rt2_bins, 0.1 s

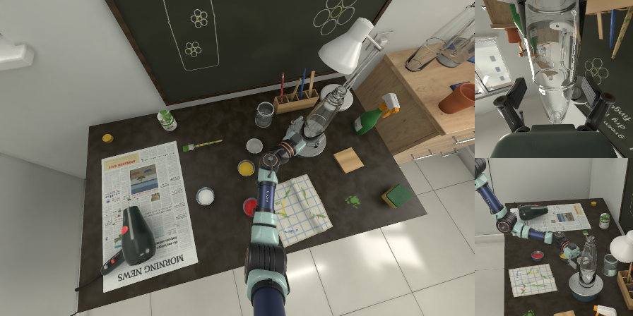R 537 -376 186, 46 -89 -2, 89 46 0, 96. Base. Camera 254 -13 784, 35 -8 -93, -23 -97 0

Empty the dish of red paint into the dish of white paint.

0 120 142 124 137 132 130 0 128 128 128
